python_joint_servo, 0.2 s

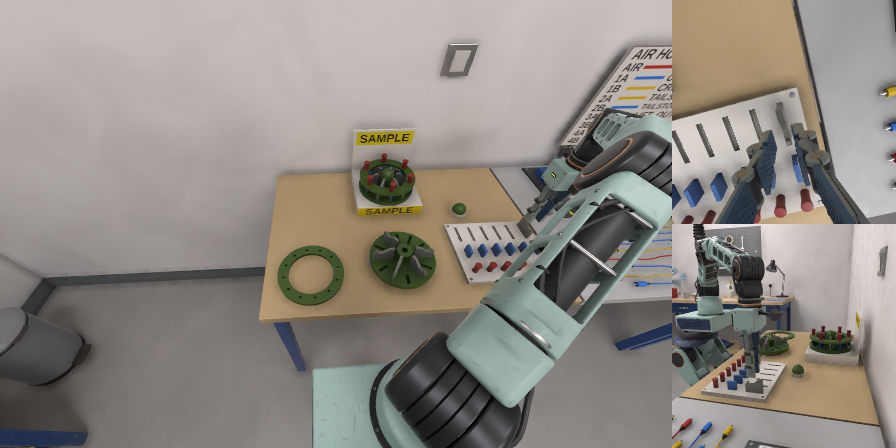R joints 55 61 18 49 -17 72 -41, 478 -499 893, -1 0 -100, -1 -100 0, 22. Torso joints 330. Base. Camera -3 130 1463, 65 -4 -76, -6 -100 0
arm.servo_j([0.963, 1.069, 0.312, 0.850, -0.290, 1.261, -0.712])
arm.gripper.move(0.022)
torso.move(0.330)
base.move(0.000, 0.000, 0.000)

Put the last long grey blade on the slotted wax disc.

arm.servo_j([0.963, 1.068, 0.311, 0.857, -0.291, 1.251, -0.708])
